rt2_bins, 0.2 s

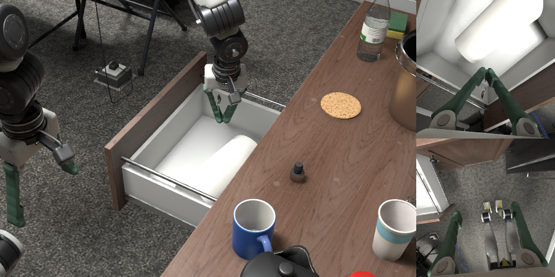R 429 61 381, 0 0 -100, 0 -100 0, 124. L 500 603 179, -6 8 -100, -85 -53 1, 2. Camera 998 -371 1153, -35 63 -69, 87 50 2

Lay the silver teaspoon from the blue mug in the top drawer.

0 128 128 128 128 128 128 0 112 136 94 134 132 125 255
